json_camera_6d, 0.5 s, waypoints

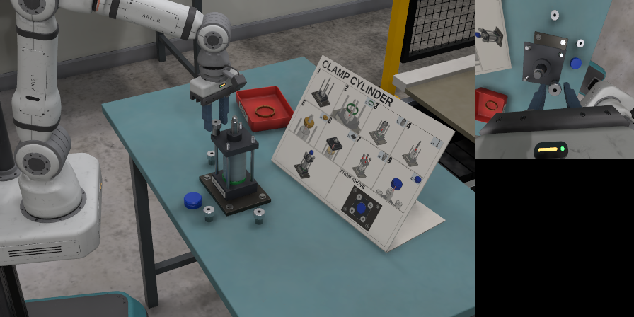R -51 -85 1557, 0 82 58, -74 39 -55, 35. Camera 1027, 0 -81 -58
{"arm": {"position": [-0.051, -0.085, 1.557], "rotation": [0.678, 0.428, -0.598, -0.735, 0.389, -0.555], "gripper": 0.035}}

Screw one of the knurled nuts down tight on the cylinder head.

{"arm": {"position": [-0.051, -0.085, 1.556], "rotation": [0.924, -0.219, 0.312, 0.382, 0.534, -0.754], "gripper": 0.035}}
